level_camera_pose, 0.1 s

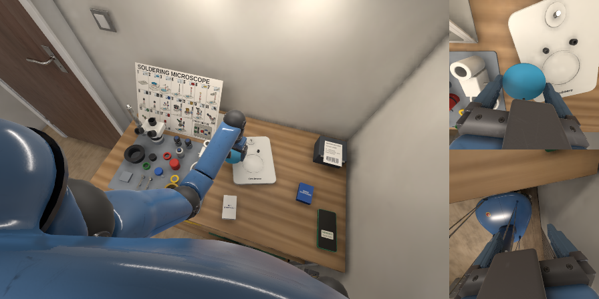R 244 794 -33, 2 100 5, 95 0 -30, 94. L 35 774 447, 0 100 -1, 89 0 -45, 88. Base. Camera 854, 0 86 52, 100 0 0
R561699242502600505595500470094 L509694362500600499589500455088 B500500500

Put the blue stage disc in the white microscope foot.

L509694362500600499589500455079
